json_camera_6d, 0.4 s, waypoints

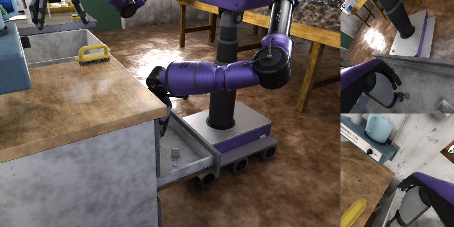R -489 -416 1226, 0 86 51, -88 25 -41, 168, tips 26 -18 216, 37 182 218, 7 183 219, -22 184 213, -49 181 180. L -55 102 1378, -16 95 27, -14 25 -96, 28, tips 26 -56 217, 37 -112 220, 7 -108 219, -22 -109 213, -48 -113 191. Camera 1312, 0 -86 -51
{"right": {"position": [-0.489, -0.416, 1.226], "rotation": [0.477, 0.451, -0.755, -0.879, 0.248, -0.407], "gripper": 0.168, "thumb": [0.026, -0.018, 0.216], "index": [0.037, 0.182, 0.218], "middle": [0.007, 0.183, 0.219], "ring": [-0.022, 0.184, 0.213], "little": [-0.049, 0.181, 0.180]}, "left": {"position": [-0.055, 0.102, 1.378], "rotation": [0.977, 0.193, -0.091, -0.138, 0.246, -0.959], "gripper": 0.028, "thumb": [0.026, -0.056, 0.217], "index": [0.037, -0.112, 0.220], "middle": [0.007, -0.108, 0.219], "ring": [-0.022, -0.109, 0.213], "little": [-0.048, -0.113, 0.191]}}

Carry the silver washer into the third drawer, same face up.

{"right": {"position": [-0.488, -0.417, 1.225], "rotation": [0.477, 0.450, -0.755, -0.879, 0.247, -0.408], "gripper": 0.168, "thumb": [0.026, -0.018, 0.216], "index": [0.037, 0.182, 0.218], "middle": [0.007, 0.183, 0.219], "ring": [-0.022, 0.184, 0.213], "little": [-0.049, 0.181, 0.180]}, "left": {"position": [-0.045, 0.019, 1.341], "rotation": [0.976, 0.199, -0.092, -0.138, 0.229, -0.964], "gripper": 0.052, "thumb": [0.026, -0.043, 0.217], "index": [0.037, -0.122, 0.219], "middle": [0.007, -0.121, 0.219], "ring": [-0.022, -0.122, 0.213], "little": [-0.048, -0.126, 0.191]}}
